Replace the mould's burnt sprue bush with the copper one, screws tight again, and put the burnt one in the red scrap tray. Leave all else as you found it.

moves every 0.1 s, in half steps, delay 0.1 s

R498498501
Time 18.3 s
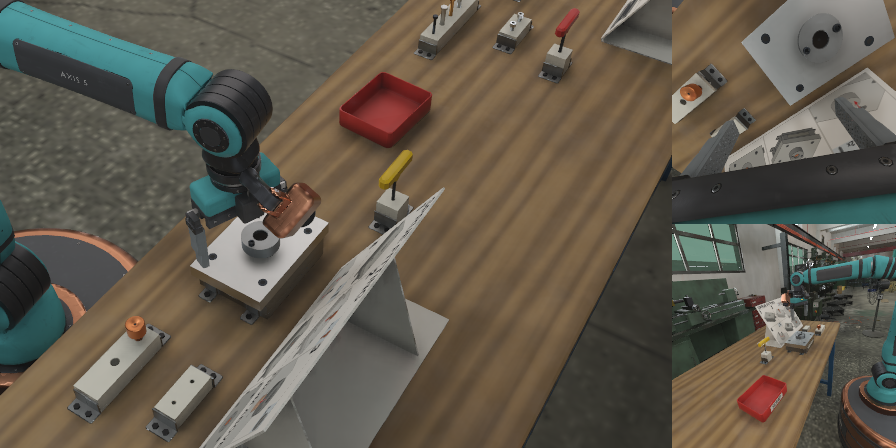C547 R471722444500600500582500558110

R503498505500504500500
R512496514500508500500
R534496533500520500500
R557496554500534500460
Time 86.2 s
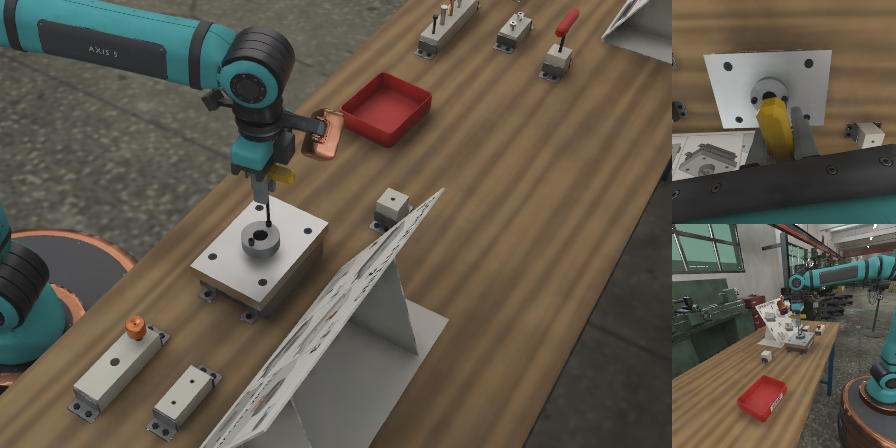C547 R478726472500600501545500589017

R501496504500636500500
R502498503500630500500
R501498502500596500500
R498502501498558501500
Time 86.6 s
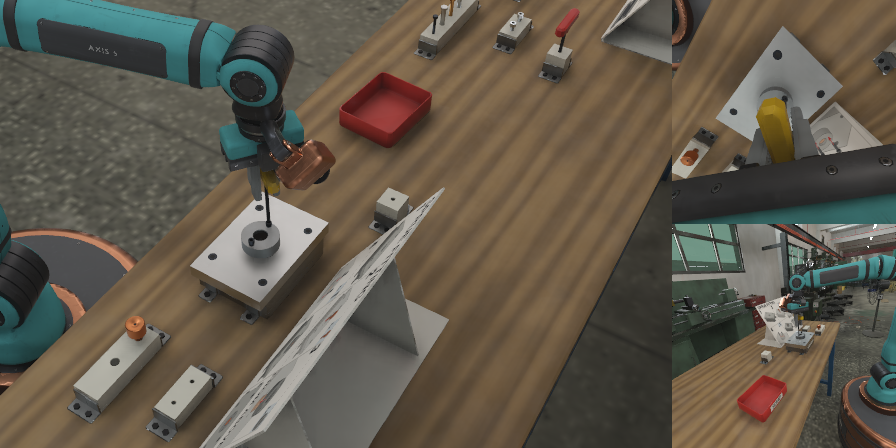C547 R478726472501600500596499528017

R496506501
R497512502500504500500
R497510499500478500500
R496504501500452500500
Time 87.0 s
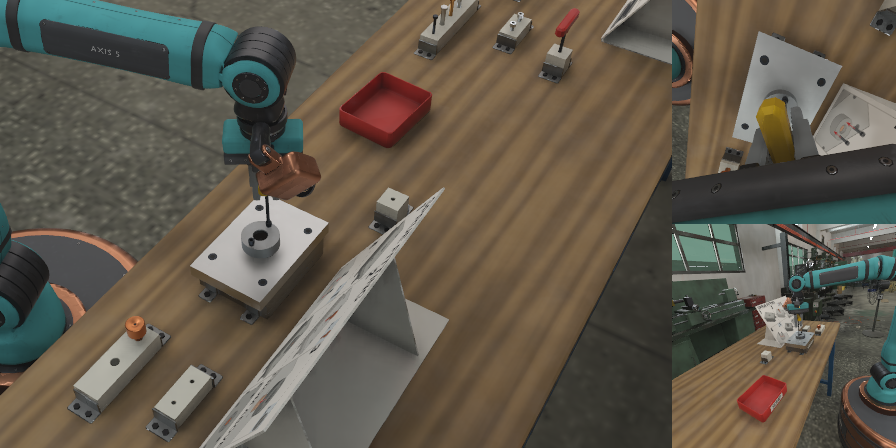C547 R478727472500600499600500503017

R494500499500418500500
R494500499500392500500
R496500498501374502500
R496500498501368502500
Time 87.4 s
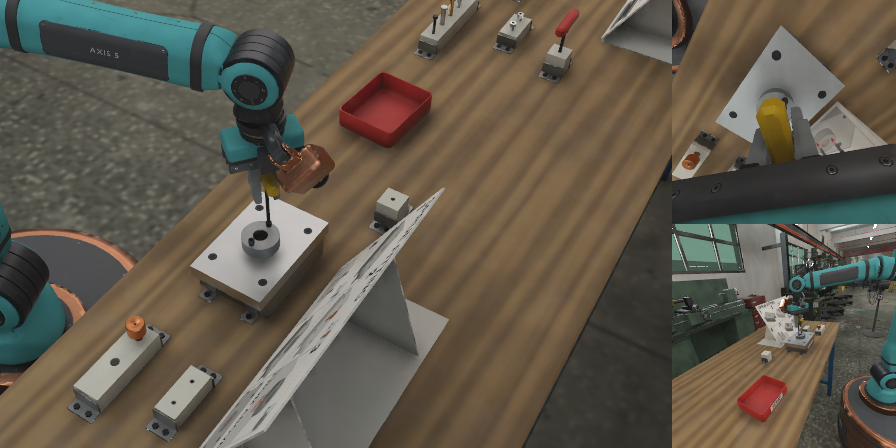C547 R478727472500600499590500543017

R496500498500366500500
R496500498502368499500
R498500497502368499500
R498500497501368502500
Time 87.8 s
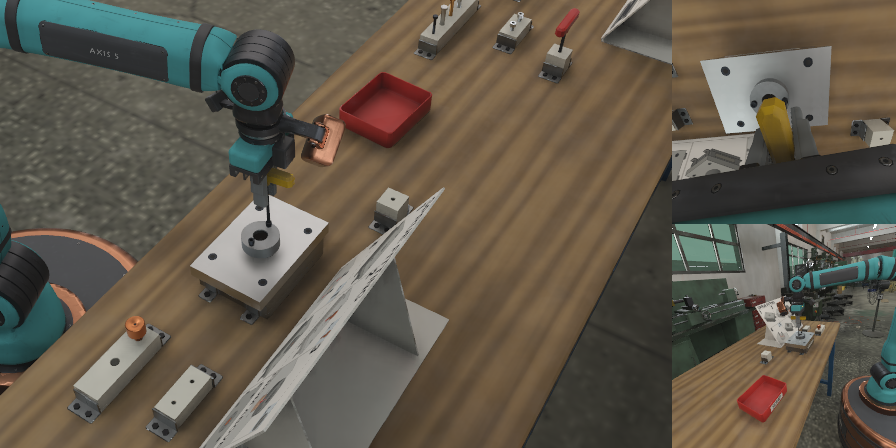C547 R478727472500600499532501595017

R498500497500366500500
R499500498500366500500
R501500497502366499500
R502500499501364502500
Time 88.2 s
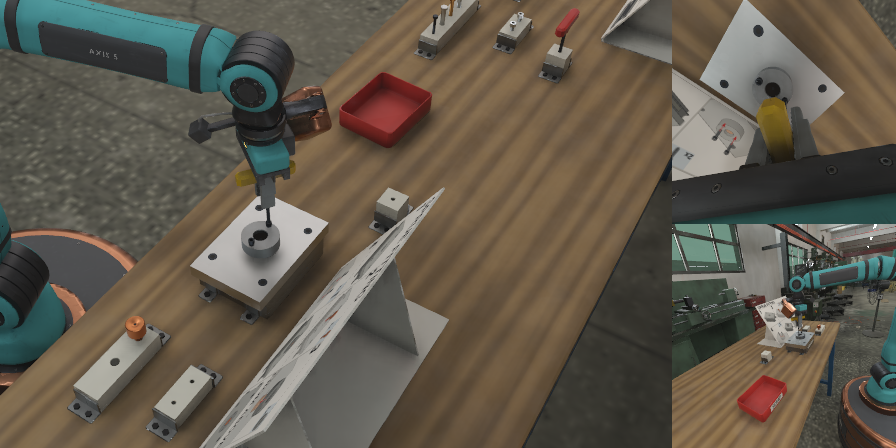C547 R478727471500600499455501589017

R502500499501362502500
R503500501500360500500
R501500502500360500500
R501500502500360500500
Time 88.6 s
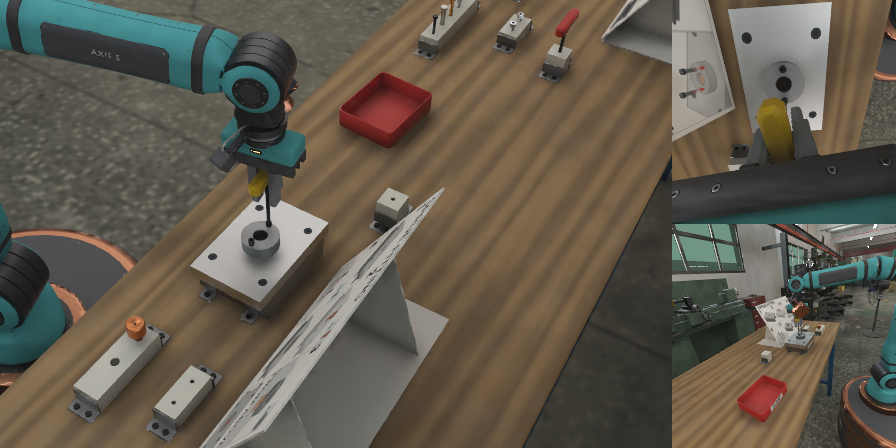C547 R478727471500600500404500528017

R501500502501362502500
R502500503501362502500
R501500504501370502500
R499500506500386500500
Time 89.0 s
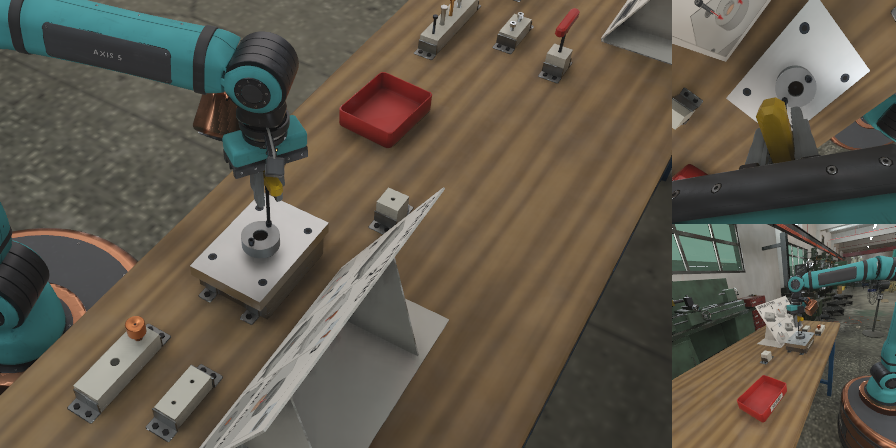C547 R479727471500600500415500447017

R498500504500418500500
R497500502500454500500
hold
hold
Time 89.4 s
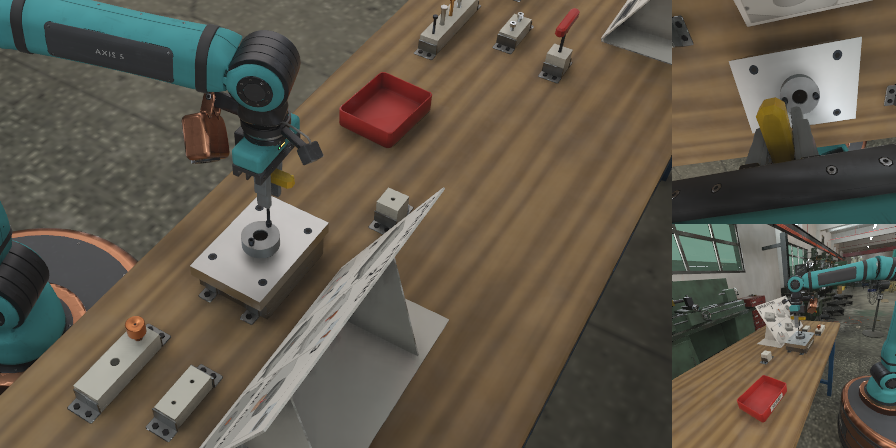C547 R479727471499600499455499411017

hold
R497490502502502499500
R497482502502514499500
R496480501500552500500
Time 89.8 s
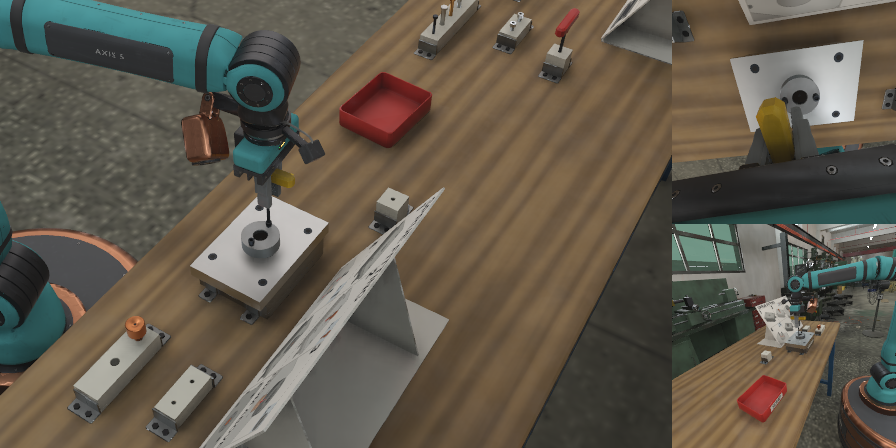C547 R479727471499600500456499410017

R496486498500594500500
R496494498500624500500
R496498498502634499500
R494498499502636499500
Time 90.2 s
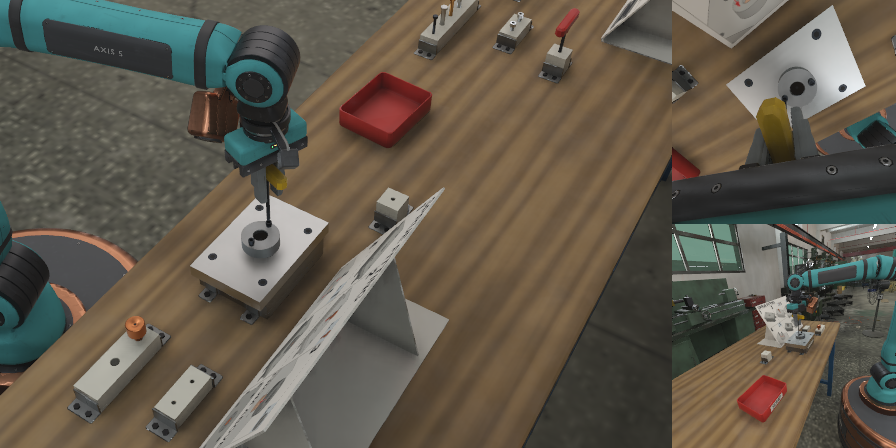C547 R479725471499600500415499447017

R493498497500636500500
R493496500500636500500
R493496500499636498500
R494496502499636498500
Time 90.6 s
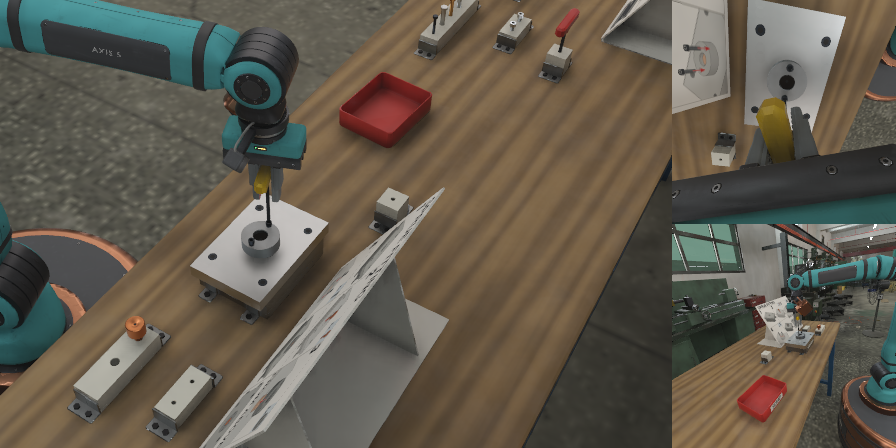C547 R478725471499600501404499527017

R494498502499636498500
R495500503500636500500
R495498503500636500500
R495498503500636500500
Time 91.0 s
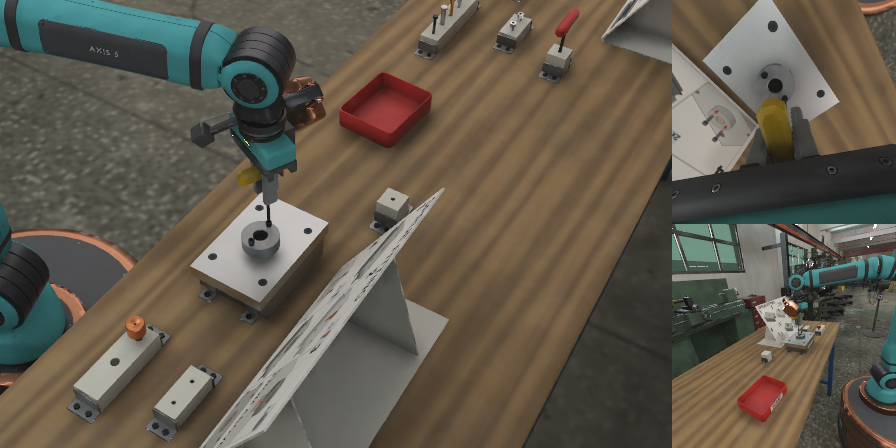C547 R478725471500600500455500589017

R496498505499636498500
R496498505499636498500
R498498504499636498500
R498496504500636500500
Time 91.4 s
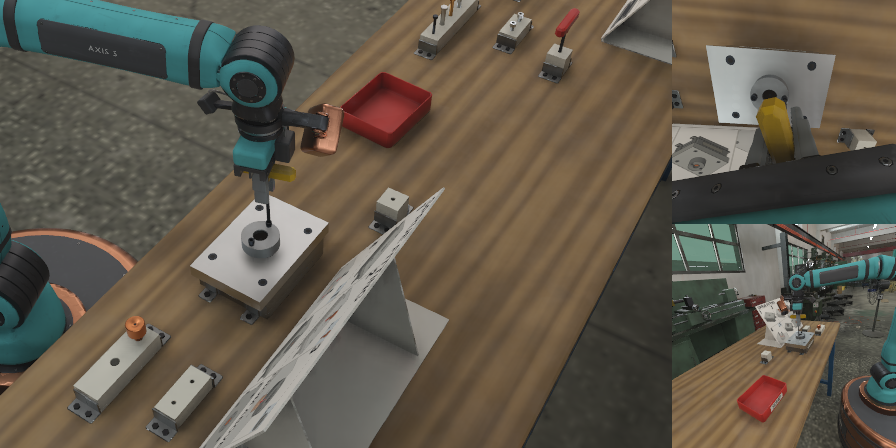C547 R478725472500600500535500594017

R499498503500636500500
R501498504500636500500
R501498504500630500500
R499498503498596501500
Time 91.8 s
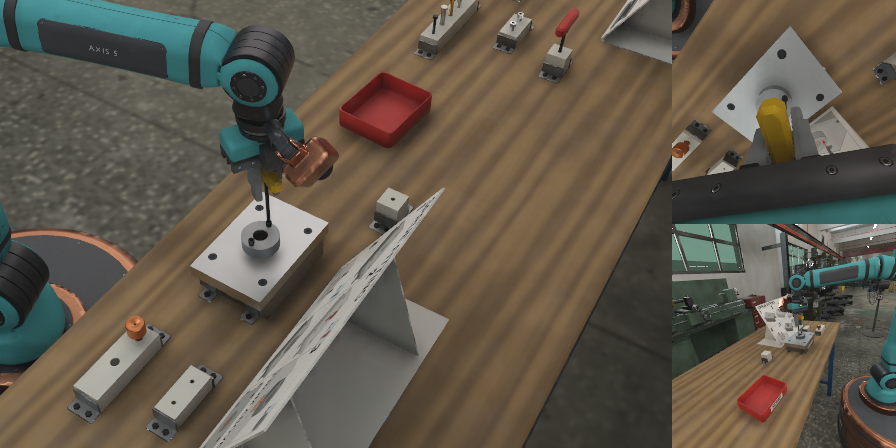C547 R478726472500600500593500537017

R498500501498558501500
R498506501
R497512499500504500500
R497510499500478500500
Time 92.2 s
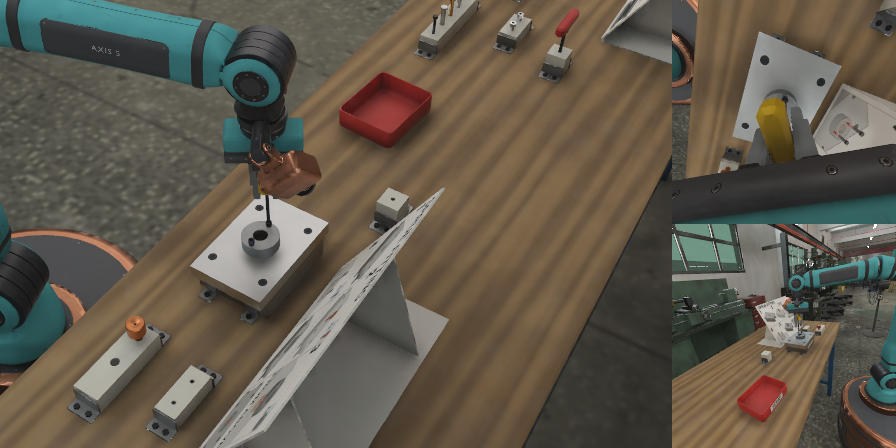C547 R478726472500600500600500503017

R496504501500452500500
R494500499500418500500
R494500499500392500500
R494500499502374499500
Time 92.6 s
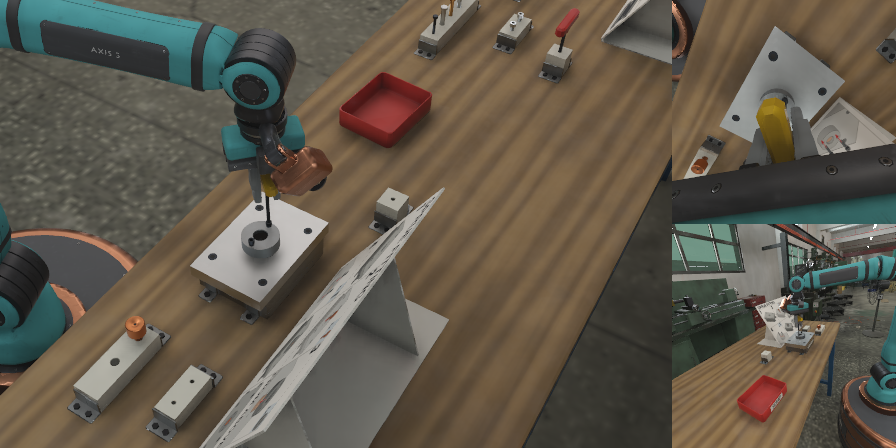C547 R478727472500600499594500535017

R496500498500368500500
R496500498500368500500
R496500498500368500500
R498500497502368499500
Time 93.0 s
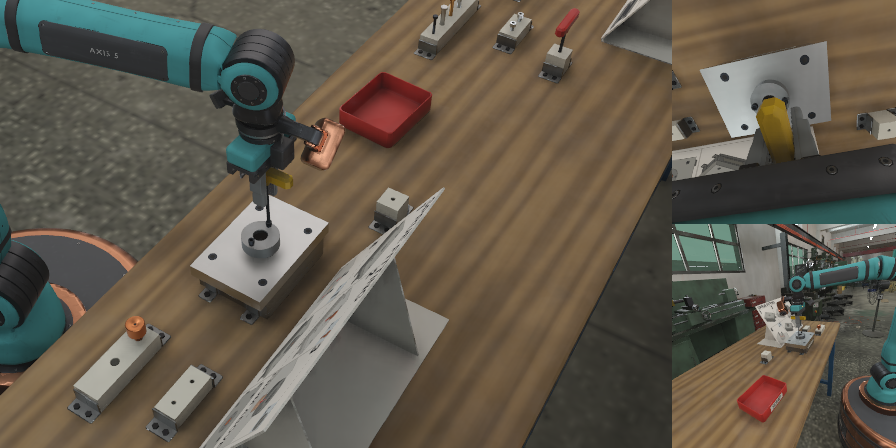C547 R478727472500600499542501591017

R498500497503366501500
R498500497501366502500
R501500497500368500500
R501500497500366500500
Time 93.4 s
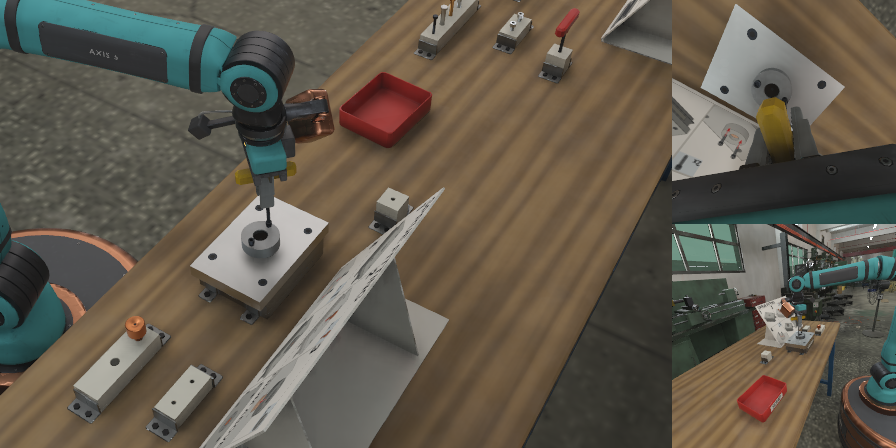C547 R478727471500600500464500593017

R502500499500364500500
R502500499501362502500
R503500501500362500500
R501500502500360500500
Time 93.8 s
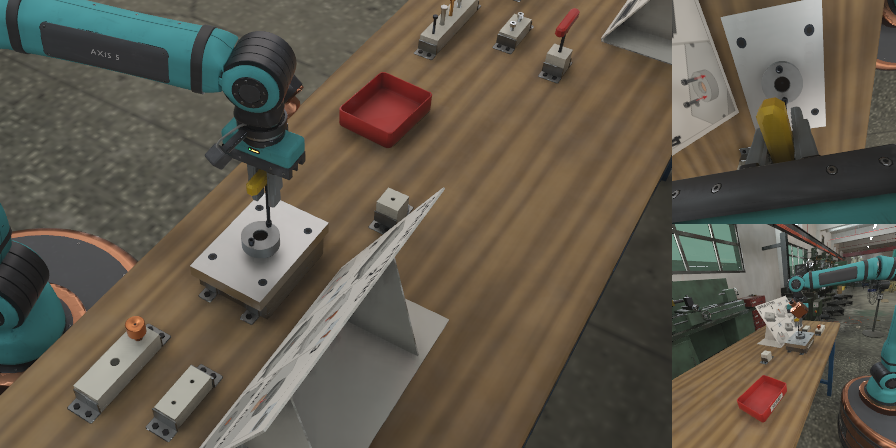C547 R478727471500600500412500547017

R501500502500360500500
R501500502500360500500
R501500504501362502500
R501500504501370502500
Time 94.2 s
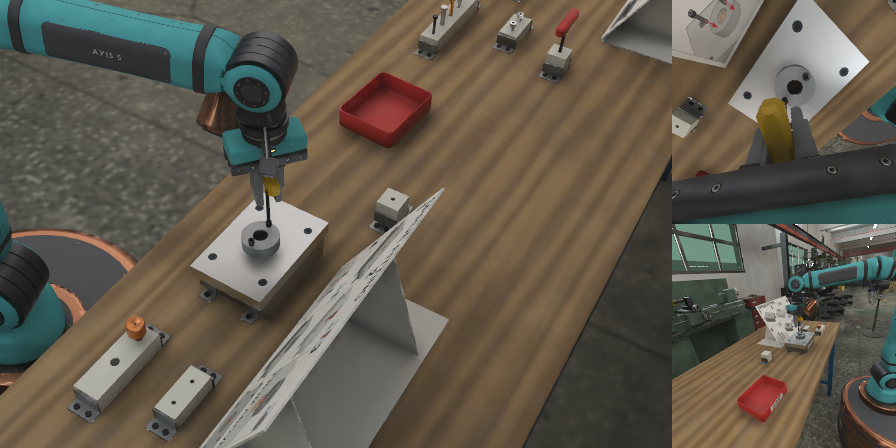C547 R479727471500600500410500456017

R498500504500388500500
R498500504500418500500
R497500502500454500500
hold
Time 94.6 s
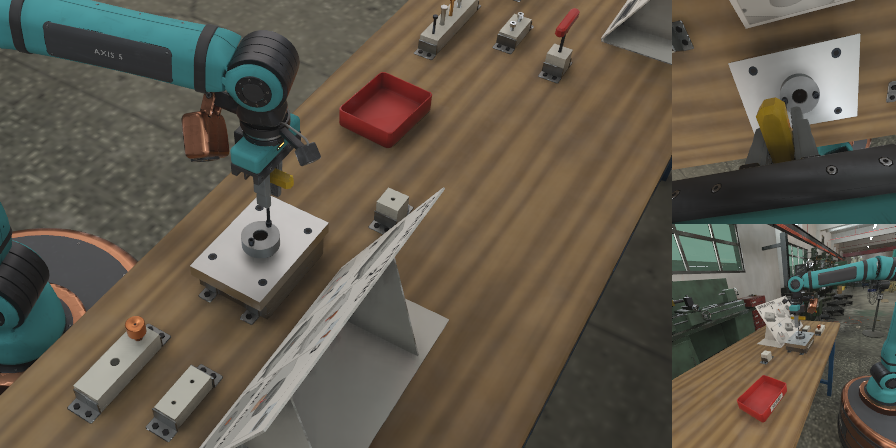C547 R479727471500600500453500412017

hold
hold
R497490502500502500500
R497482502500514500500
R496480501500552500500
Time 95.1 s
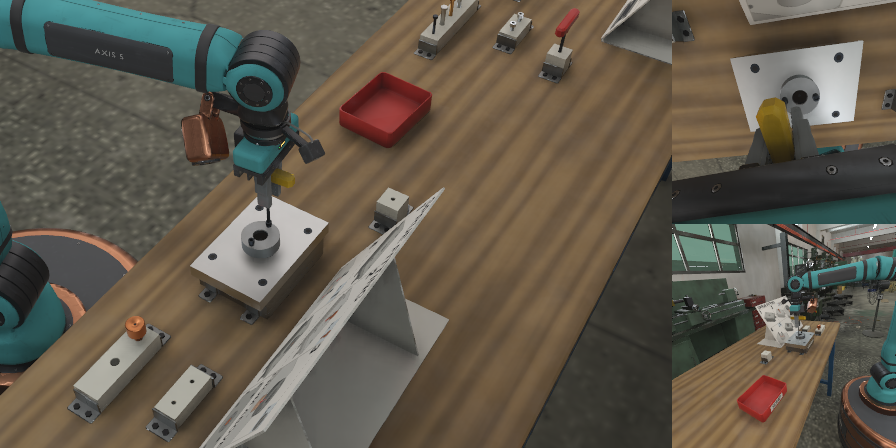C547 R479727471499600500456499410017

R496486498502594499500
R495494496502624499500
R496498498502634499500
R494498499500636500500
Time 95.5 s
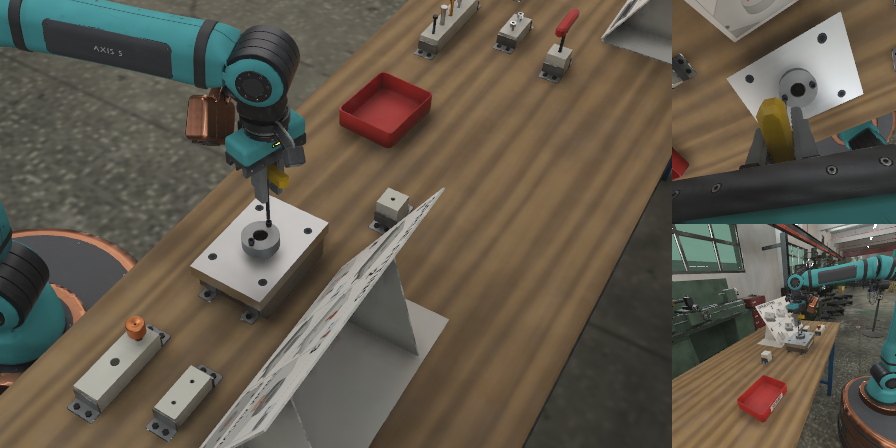C547 R479725471499600500421500439017

R493498500500636500500
R493496500500636500500
R493496500499636498500
R494498502499636498500
